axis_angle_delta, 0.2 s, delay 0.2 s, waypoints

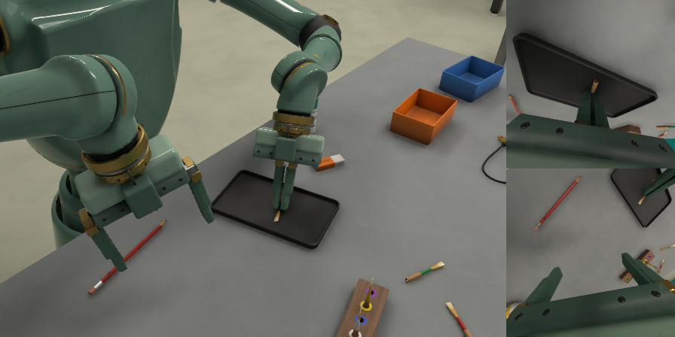R 553 -211 145, 14 18 -97, 31 92 22, 110. L 534 42 19, 22 -44 -87, 88 47 -1, 4. Camera 918 -437 584, -53 57 -63, 73 68 0

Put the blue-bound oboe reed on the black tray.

right position: 0.1 0.0 0.0; rotation: -0.48 -0.72 0.50 0.5
left position: 0.0 0.0 0.0; rotation: 0.80 -0.32 -0.51 0.2; gripper: 3.0
